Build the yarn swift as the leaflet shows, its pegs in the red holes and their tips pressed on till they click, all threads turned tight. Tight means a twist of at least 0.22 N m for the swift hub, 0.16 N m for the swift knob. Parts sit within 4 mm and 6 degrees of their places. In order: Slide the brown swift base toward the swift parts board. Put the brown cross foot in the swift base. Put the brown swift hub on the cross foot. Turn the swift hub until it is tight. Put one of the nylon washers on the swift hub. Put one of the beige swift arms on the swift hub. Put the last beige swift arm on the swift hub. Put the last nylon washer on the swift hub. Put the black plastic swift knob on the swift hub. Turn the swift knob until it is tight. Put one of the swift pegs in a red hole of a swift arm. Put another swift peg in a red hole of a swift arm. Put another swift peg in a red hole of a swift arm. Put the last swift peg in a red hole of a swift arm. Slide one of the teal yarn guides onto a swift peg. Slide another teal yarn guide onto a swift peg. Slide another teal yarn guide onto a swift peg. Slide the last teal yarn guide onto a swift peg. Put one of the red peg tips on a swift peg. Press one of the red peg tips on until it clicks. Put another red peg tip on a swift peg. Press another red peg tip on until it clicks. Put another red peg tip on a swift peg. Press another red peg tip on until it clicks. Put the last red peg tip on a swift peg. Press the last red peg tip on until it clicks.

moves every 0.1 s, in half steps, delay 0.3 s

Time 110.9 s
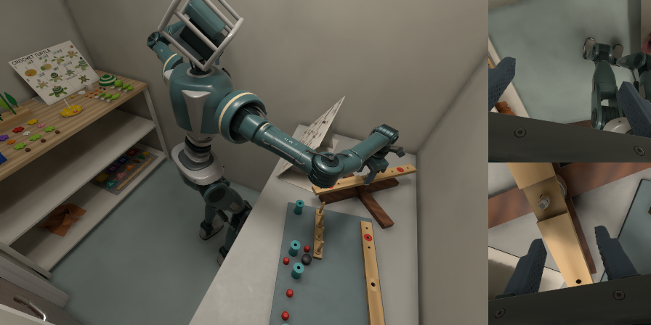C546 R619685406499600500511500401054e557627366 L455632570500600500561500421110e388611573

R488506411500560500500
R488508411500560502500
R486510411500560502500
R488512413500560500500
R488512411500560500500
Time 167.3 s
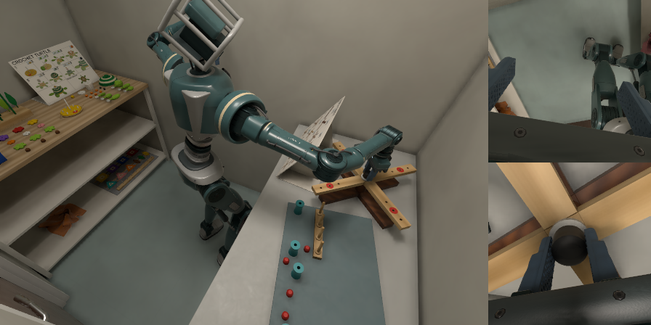C546 R628691414500600501514500599033e564632376 L455632570500600500561500421110e388611573

R500500498498620502500
R500500498498618502500
R500500498498618502500
R500500498499620504500
R500500500499620504500
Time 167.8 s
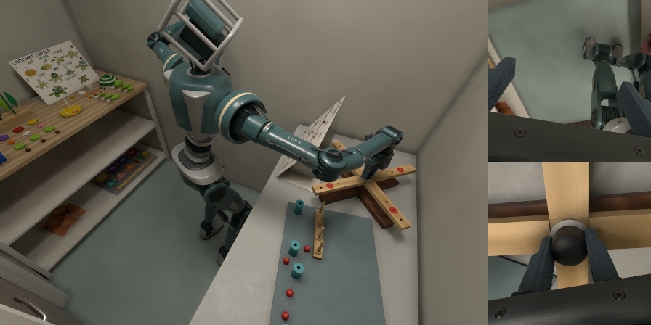C546 R628691414500600501595500531033e564631375 L455632570500600500561500421110e388611573

R500500500499620504500
R500500500500620502500
R500500500500620502500
R500500500500620502500
R500500500500620502500
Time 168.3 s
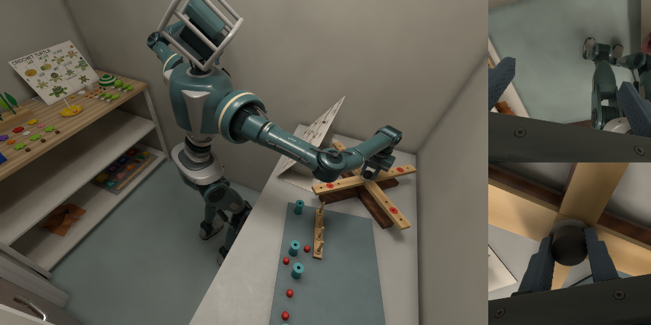C546 R628691414500600500570500429033e564632376 L455632570500600500561500421110e388611573

R500500500500620502500
R500500500500620502500
R500500500500620502500
R500500500500620502500
R500500500500618502500
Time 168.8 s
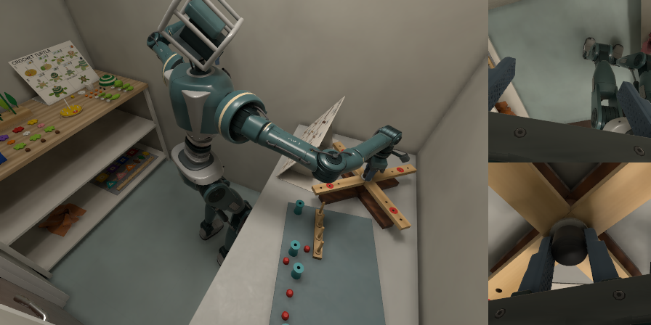C546 R628691414500600500466500406033e564633376 L455632570500600500561500421110e388611573

R500500500500620502500
R500500500500620502500e502494500
R500500500498618502500
R500500500498618502500
R500500500500590502500
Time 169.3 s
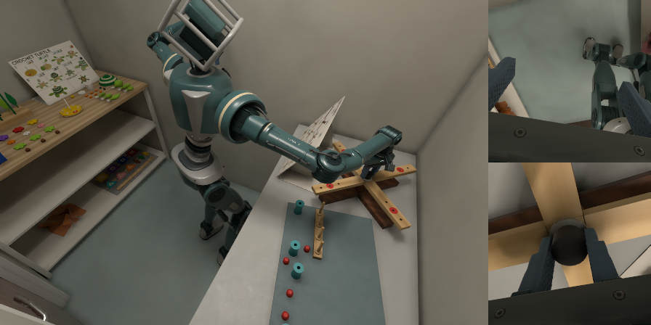C546 R628691414500600501401500490033e563634376 L455632570500600500561500421110e388611573

R500500500500542502500
hold
hold
R500498500502498502510
R500498500502500502508
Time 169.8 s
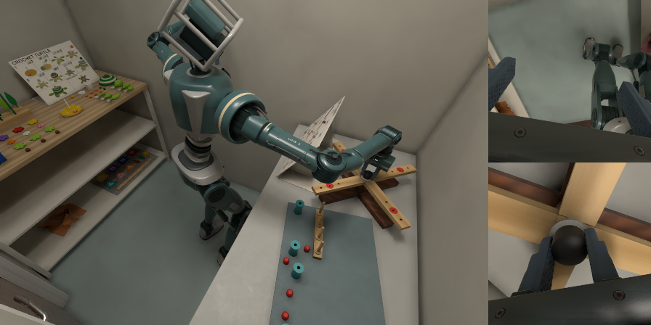C546 R628691414500600500426500567033e564633376 L455632570500600500561500421110e388611573

R500500500500500502500
hold
R500500500500488500500
R498500500500446500500
R498500500500404500500
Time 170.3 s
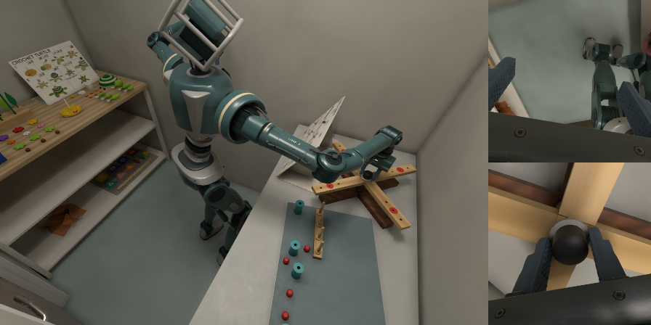C546 R628691414500600500426499568041e564633376 L455632570500600500561500421110e388611573

R500500500502384498500
R500500500502380498500
R498500500500380498500
R500500500500380498500
R500500498500380498500
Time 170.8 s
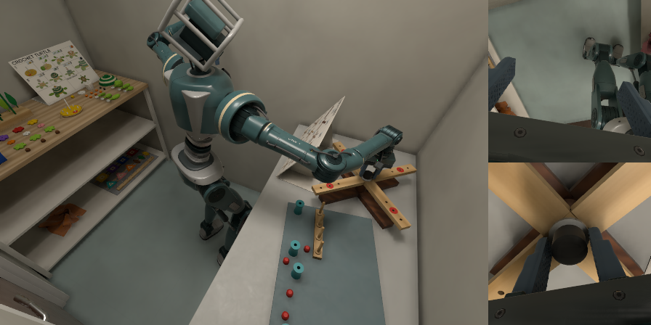C546 R628691414500600501400500503041e564633376 L455632570500600500561500421110e388611573

R500500498502382500500
R500500500502380500500
R500500500500380498500
R500500500500380498500
R500500498502380498500
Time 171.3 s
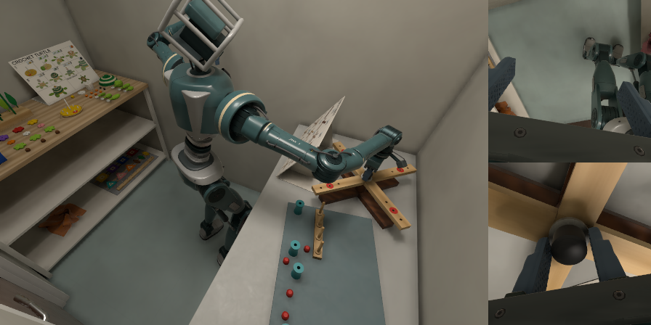C546 R628691414499600501444500417041e564633376 L455632570500600500561500421110e388611573

R500500500502382500500
R500500500500382500500
R502500500500380498500
R502500500502392498485
R500500500502434500500
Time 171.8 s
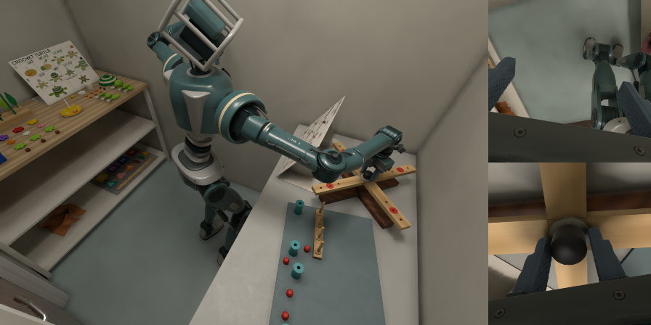C546 R628691414499600500559501420041e564633376 L455632570500600500561500421110e388611573

hold
hold
R500500500500512500500
R500502500500554500492
R500502500498598502500
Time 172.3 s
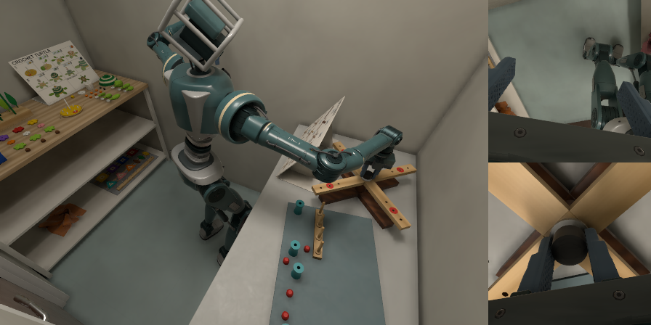C546 R628691414499600501595501470033e564632376 L455632570500600500561500421110e388611573

R500502500498616502500
R500502500500620502500e500494498
R500504500500620502500
R500504500498620502500
R498504500501620504500
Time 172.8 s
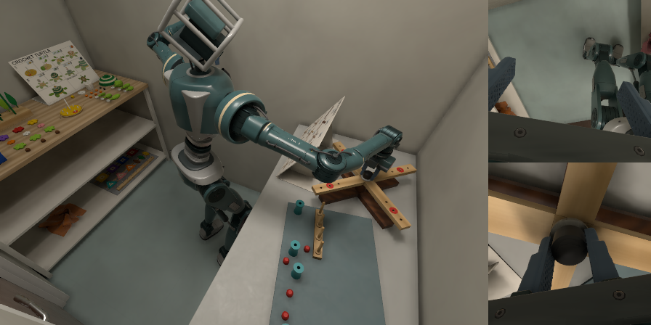C546 R628691414500600500561500421033e564633376 L455632570500600500561500421110e388611573

R498504500501620504500
R500506500501620504500
R500506500500612502500
R500506500500582502500
R500506500500552502500
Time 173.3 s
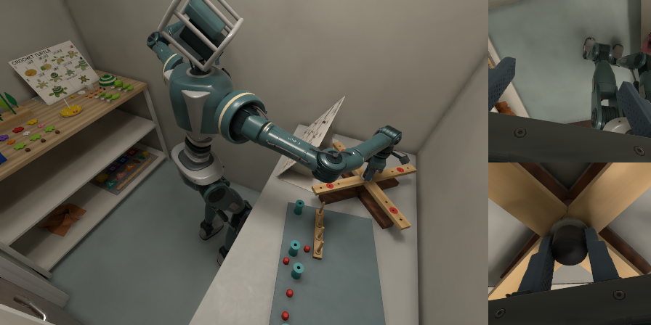C546 R628691414500600500455500411033e564632376 L455632570500600500561500421110e388611573

R500508500500540502500
R500508500500534502500
R500508500500520502500
hold
hold
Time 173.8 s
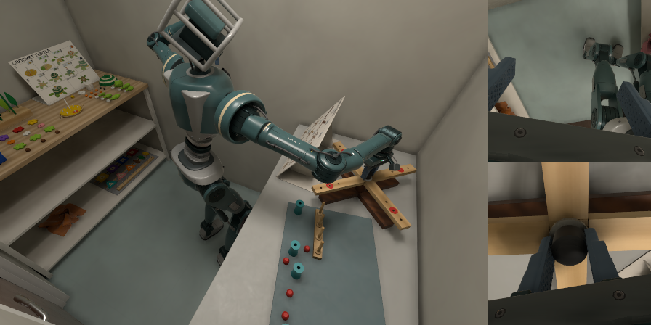C546 R628691414501600500408501461033e563633376 L455632570500600500561500421110e388611573

R500508500500512502500
R500508500500522502500
R500508500500518502500
hold
hold
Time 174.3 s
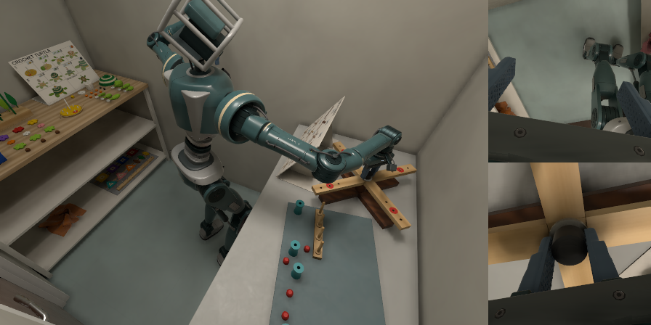C546 R628691414501600500403501474033e563633376 L455632570500600500561500421110e388611573

R500508500501508504500
R500510500501514504500
R500510500500512502500
hold
hold
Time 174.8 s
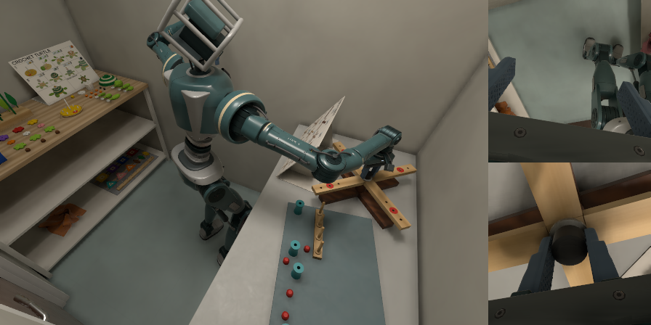C546 R628691414500600500402501481033e564633376 L455632570500600500561500421110e388611573

R500510500500508502500
R500510500500514502500
R500510500500512502500
hold
hold
